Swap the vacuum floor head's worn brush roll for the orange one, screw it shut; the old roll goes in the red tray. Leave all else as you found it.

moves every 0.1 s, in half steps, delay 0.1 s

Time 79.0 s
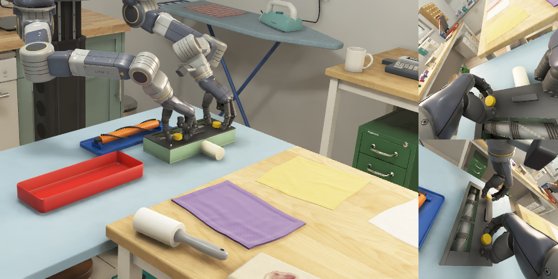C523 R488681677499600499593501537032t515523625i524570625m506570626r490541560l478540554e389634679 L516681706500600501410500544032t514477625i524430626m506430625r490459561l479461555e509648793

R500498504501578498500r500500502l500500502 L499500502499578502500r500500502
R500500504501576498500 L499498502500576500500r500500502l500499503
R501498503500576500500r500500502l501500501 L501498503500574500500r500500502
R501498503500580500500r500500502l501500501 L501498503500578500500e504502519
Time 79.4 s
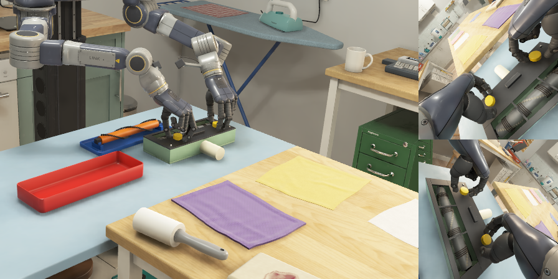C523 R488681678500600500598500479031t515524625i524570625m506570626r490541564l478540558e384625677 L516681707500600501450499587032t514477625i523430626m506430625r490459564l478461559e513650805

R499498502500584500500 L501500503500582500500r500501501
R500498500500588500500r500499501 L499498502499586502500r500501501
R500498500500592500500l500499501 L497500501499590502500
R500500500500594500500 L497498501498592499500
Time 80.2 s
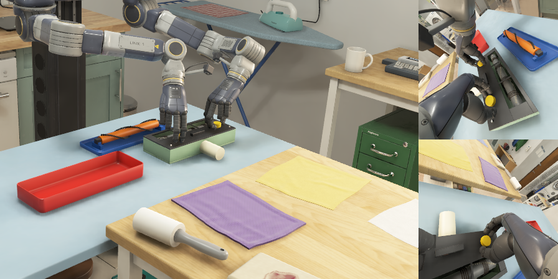C523 R488681678500600500504500400031t515524625i524570625m506570626r490540566l479539560e410619688 L516681707500600500570500572032t514477625i523430626m506430625r490460566l479460559e510644793

R496498502500532500500 L497498501498532499500
hold
hold
L498500503501500498500
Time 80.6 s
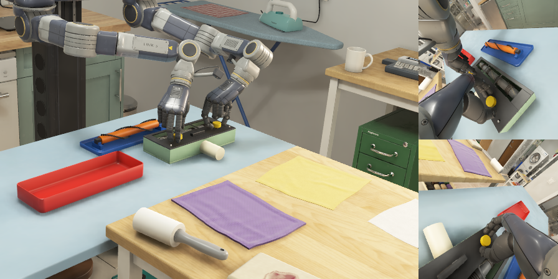C523 R488681678500600500476500403031t515524625i524570625m506570626r490540566l479539560e417620693 L516681706500600500587500549032t514477625i523430626m506430625r490460566l479460559e505638783

L498500503
Rt500506500i500495500m501494500 Lt501494500i500507500m500505500
R499500502 L498498503500498500500
R499498502500498500500i500495500m500494500 L497500505t500494500i500507500m500505500
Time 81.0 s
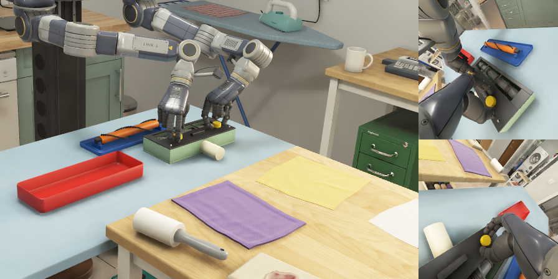C523 R488681678500600500476500403029t515525625i524569625m506569626r490540566l479539560e417620693 L516681707500600500587500549030t515476625i523431626m506431625r490460566l479460559e505638783

R499498502500496500500t500500499i500495500m500494500 L497500505500496500500t500499500i500507500m500505500
Rt500499500i500495500m500494500 Li500502500m500505500
R497498501500496500500i500497500m500499499 L499498502500496500500t501495499i500504499m500502499
R498498503500494500500t501507499i499499499m500498498r500500499 L499500502500494500500t502488497i499505498m500503498r500500498l500500498
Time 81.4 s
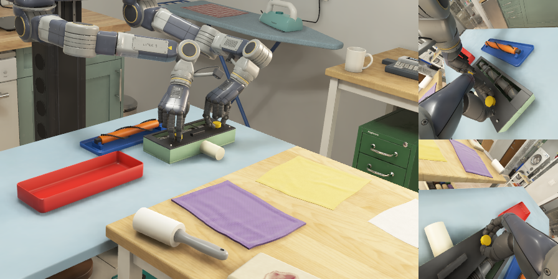C523 R488681678500600500477500403021t515527624i524563626m507563626r490540566l479539560e417620692 L516681707500600500586500551021t514473625i524438627m506436626r490460566l479460559e506639784

R500500504500490500500t501514497i499497499m499496498r500500497l501501498 L498500503500490500500t502483495i499508497m500505497r500500497
R499498502500478500500m500495498 L498498503498478499500m500506497l501500497
R499498502500456500500t500511497i499495498m500494498r500500497l501500497e467490477 L498498503498458499500i499509497m500507497r500500497e523528550
R497498501500436500500i499494498r500500497l500500497 L499498502500436500500t503485496r500500497l501499498
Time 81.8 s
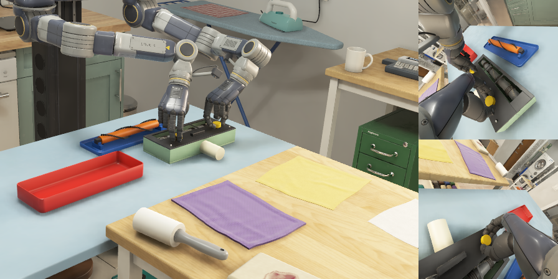C523 R488681678500600500487500401019t516530624i524564626m506563626r490540564l479540558e415620691 L516681707500600500581500559018t514471624i524438626m506436625r490460563l478460557e508641787

R499498502500416500500e429490459 L499498502500416500500l501500498
R499498502500404500500r500500497l500500498 L498498503500404500500r500500497l500500498
R499498502501402498500r500500497l500501498e415506463 L498500503500402500500
R499498502501406498500t500511497l500501498 L499500502500404500500m499508497r500499497l500500498
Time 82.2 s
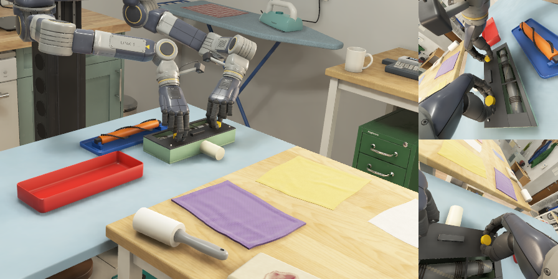C523 R488681678499600500545500411018t515529624i524563625m507563626r491540561l479540555e400618683 L516681707500600501535499594018t514470624i525438626m507436625r490460560l479460555e512649803

R498498503500412500500t500513496i499494498m499493497r500501497l500501498e439512480 L499498502498412499500
R499498502500418500500t500514496i499493498m499492497l500501498 L499498502498420499500l500499498
R499498502501424498500l500501498e472528492 L501498503500422500500
R499498502501426498500r499501499 L498500503500424500500r499499499
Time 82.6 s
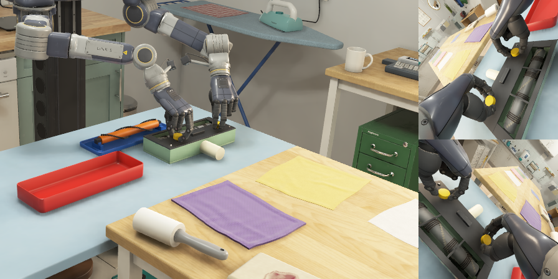C523 R488681678499600499591501458018t515530624i524563625m506562625r491541558l479541553e386621678 L516681707501600500471500596018t515470624i525438626m506436625r490459558l479460553e513651808

R499498502500424500500 L498498503500424500500
R499498502500422500500r499501499 L501500503500422500500l500499499
R498498503500420500500 L501500503500420500500r500499499
R498500503500414500500 L498500503500418500500e472484432
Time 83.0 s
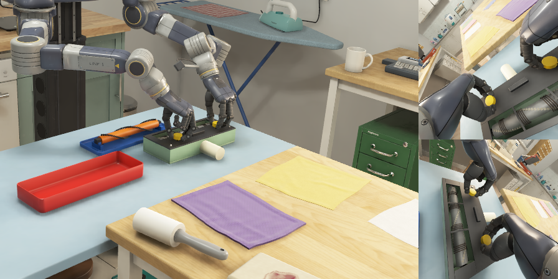C523 R488681678500600500599500513018t515530624i524563625m506562625r490541557l478542551e385631678 L516681707500600500423500564018t516470624i525438626m506437625r490458557l478459552e511650799

R499502502498408499500t500514496r500502499 L499500502500412500500
R499502502498410499500 L499500502500412500500
R498502503497424501500 L498500503500426500500
R499500502499438502500 L498500503500440500500e465482447
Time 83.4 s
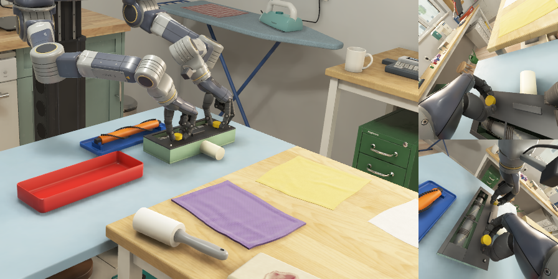C523 R488681678500600500571500570018t515530624i524563625m506562626r490543556l478542551e400635683 L516681707500600500400500505018t516470624i525438626m506437625r490458556l478458551e503647784

R498500503499458502500 L498500503500458500500
R498500503498480499500
L498500503500496500500
hold
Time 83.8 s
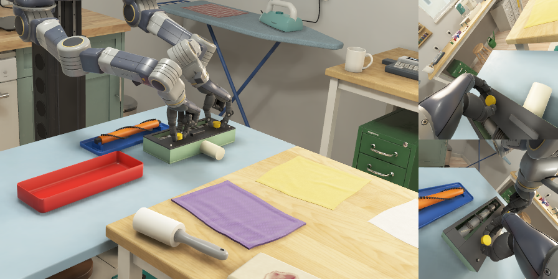C523 R488681678500600501545499589018t515530624i524563625m506562625r490543556l478542551e414631690 L516681707500600500404500474018t516470624i525438626m506437625r490458556l478458551e498645776

R496500502499502502500
hold
Rt500510497i499495499m500495498 Lt500490497i498507498m500504498
Rt500503500i500499500m500499500 Lt500497500i499502500m500501500
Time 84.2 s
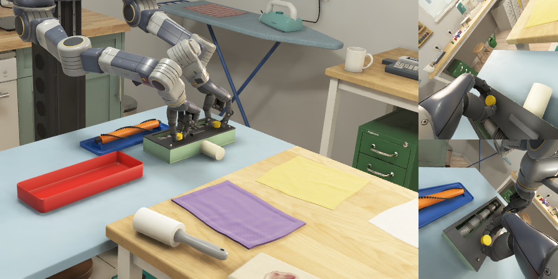C523 R488681678500600500545500589018t515530624i524563625m506562625r490543556l478542551e414631690 L516681707500600500404500473018t516470624i525438626m506437625r490458556l478458551e498645776

Rt500499500i500501500m500501500 Lt500501500i500499500m500499500
Rt500498500i500502500m500502500 Lt500502500i500498500m500498500
Rt500497500i500504500m500503500 Lt500503500i500497500m500497500
Rt500496500i500505500m500505500 Lt500504500i500495500m500495500
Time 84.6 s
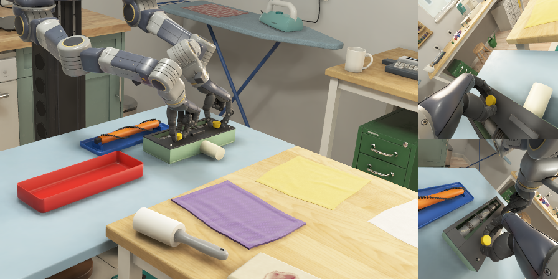C523 R488681678500600500545500589021t515528624i524564625m506564626r490543556l478542551e414631690 L516681707500600500404500473021t517472625i525436626m506436625r490458556l478458551e498645776

Rt500496500m500506500r500499502l500499504 L499498502t499506500i500491499m500494500r500502503l500500503
Rr500498506l500499503 Li500494499m500495500r500502506l501502505
Rm500502500r500498504l501498506 Lr500502505l500501503
Rt501500500r500498506l501499504 Lt499501500i499500500l501502505
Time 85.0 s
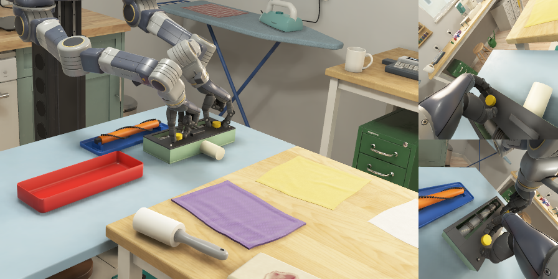C523 R488681678500600500545500589031t514524624i524569625m506570626r490542558l478541554e414631690 L516681707500600500404500473034t516478625i524428625m506430625r490459559l478459554e498645776

R498494503r500499505l500500503 L499494502r500500502
R498478503r500499505l500500502 L499478502r500500502
R497466505r500500502 L500464504500502500500r500500502l500500502
R498468506500504500500m501500500r500500501 L500466507500508500500r500500502
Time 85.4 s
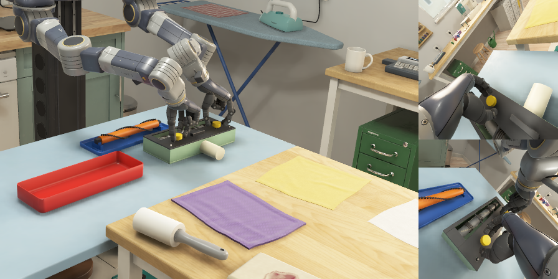C523 R488680678500600500545500589031t515524624i524569625m506570626r490540565l478540558e414631690 L516679707500600500404500473035t515479625i523428625m506429625r490460563l479461558e498644776

R502480508500514500500l501500501 L504476512500516500500r500500502
R505490510498530499500 L509486520500534500500r500500502
R508496514498546499500e440512464 L512492526500552500500
R510498518501558498500e438510468 L513494532500562500500e548512578
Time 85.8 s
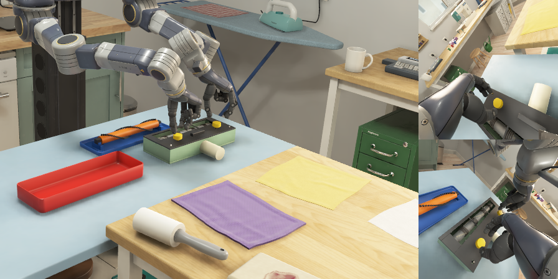C523 R489675679500600500555501583031t515524624i524569625m507570626r490540566l479540559e409630687 L517674709500600500401500487035t515479625i523428625m506428625r490460565l478461559e502643780

R513496520501564498500 L514494537500566500500e544514587
R515496521501566498500 L516496538500568500500e538516590
R515500521501566498500 L517496537500568500500e530514588
R516500520501566498500 L517494537500568500500
